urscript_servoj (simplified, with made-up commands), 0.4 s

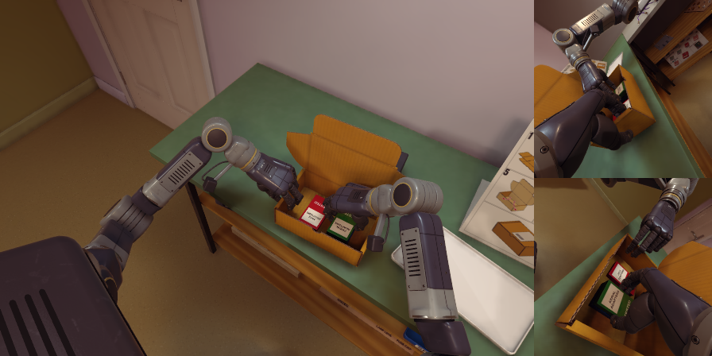R joints 18 74 -61 63 89 -81 -59, 572 -15 859, 14 1 -99, -9 100 0, 48, tips 15 14 124, 23 77 125, 6 77 125, -10 42 56, -22 42 51. L joints 42 58 -51 87 86 -84 -57, 526 129 874, 22 -19 -96, -9 97 -21, 24, tips 15 -27 125, 24 -66 125, 6 -66 125, -10 -40 66, -21 -39 60. Torso joints 441. Base. Camera 140 -143 1598, 46 39 -80, 61 -79 -3
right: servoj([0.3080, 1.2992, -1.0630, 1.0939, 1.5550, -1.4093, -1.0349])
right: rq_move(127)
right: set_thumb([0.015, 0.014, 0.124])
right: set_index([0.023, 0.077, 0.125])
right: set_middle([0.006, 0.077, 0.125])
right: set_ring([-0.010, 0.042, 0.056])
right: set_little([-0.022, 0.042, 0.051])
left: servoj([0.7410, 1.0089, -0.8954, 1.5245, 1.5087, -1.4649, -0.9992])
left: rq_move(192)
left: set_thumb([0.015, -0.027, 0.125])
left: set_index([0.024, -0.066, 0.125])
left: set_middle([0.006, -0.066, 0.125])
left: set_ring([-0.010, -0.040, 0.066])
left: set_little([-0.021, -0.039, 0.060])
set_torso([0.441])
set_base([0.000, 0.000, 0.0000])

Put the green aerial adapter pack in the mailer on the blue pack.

right: servoj([0.3124, 1.2986, -1.0621, 1.0980, 1.5553, -1.4119, -1.0347])
right: rq_move(167)
right: set_thumb([0.015, 0.026, 0.123])
right: set_index([0.023, 0.071, 0.124])
right: set_middle([0.006, 0.071, 0.124])
right: set_ring([-0.011, 0.042, 0.056])
right: set_little([-0.021, 0.042, 0.051])
left: set_middle([0.006, -0.066, 0.126])
left: set_ring([-0.010, -0.041, 0.066])
left: set_little([-0.021, -0.039, 0.059])
set_base([0.000, 0.000, -0.0001])
